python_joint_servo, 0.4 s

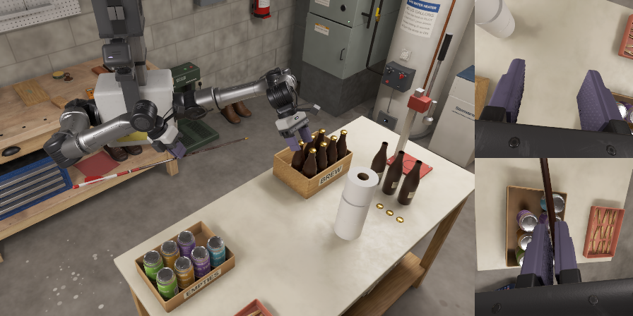R joints 103 -2 -65 76 -78 86 -60, 471 175 471, 0 51 -86, 60 69 41, 7. L joints -19 107 43 97 81 -89 -128, 480 575 472, 47 36 -81, 61 -79 0, 54. Torso joints 574. Base. Camera 1458 237 1264, -76 10 -65, 13 99 -1
right.servo_j([1.800, -0.027, -1.135, 1.324, -1.366, 1.502, -1.049])
right.gripper.move(0.007)
left.servo_j([-0.329, 1.874, 0.749, 1.685, 1.409, -1.547, -2.233])
left.gripper.move(0.054)
torso.move(0.574)
base.move(0.000, 0.000, 0.000)

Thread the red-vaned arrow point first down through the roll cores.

right.servo_j([1.943, -0.001, -1.124, 1.140, -1.433, 1.588, -1.426])
right.gripper.move(0.000)
